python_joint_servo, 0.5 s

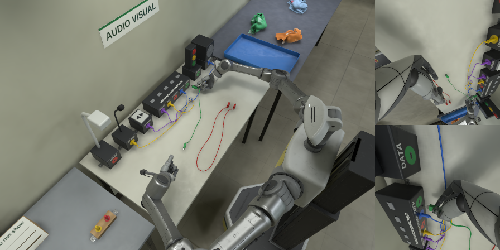R joints 51 58 -47 61 -69 55 -62, 794 -306 63, 58 80 -14, -2 -16 -99, 0, tips 18 48 132, 16 69 135, 7 48 68, -11 47 60. L joints 41 90 -51 104 -43 50 -69, 562 272 158, 30 -95 -8, 3 -7 100, 11, tips 17 -31 122, 18 -71 123, 7 -47 80, -11 -44 71. Torso joints 556. Base. Camera 165 724 1206, 34 -50 -79, -83 -56 0
right.servo_j([0.892, 1.016, -0.818, 1.056, -1.205, 0.961, -1.075])
right.gripper.move(0.000)
right.move_thumb(0.018, 0.048, 0.132)
right.move_index(0.016, 0.069, 0.135)
right.move_middle(0.007, 0.048, 0.068)
right.move_ring(-0.011, 0.047, 0.060)
left.servo_j([0.718, 1.569, -0.890, 1.818, -0.753, 0.881, -1.206])
left.gripper.move(0.011)
left.move_thumb(0.017, -0.031, 0.122)
left.move_index(0.018, -0.071, 0.123)
left.move_middle(0.007, -0.047, 0.080)
left.move_ring(-0.011, -0.044, 0.071)
torso.move(0.556)
base.move(0.000, 0.000, 0.000)

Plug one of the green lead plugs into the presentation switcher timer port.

right.servo_j([0.928, 0.941, -0.824, 0.916, -1.196, 0.974, -1.153])
right.move_thumb(0.024, 0.086, 0.108)
right.move_index(0.025, 0.027, 0.113)
right.move_middle(0.007, 0.049, 0.068)
left.servo_j([0.717, 1.570, -0.889, 1.819, -0.753, 0.880, -1.207])
left.gripper.move(0.012)
left.move_index(0.018, -0.069, 0.123)
base.move(0.000, 0.000, -0.001)
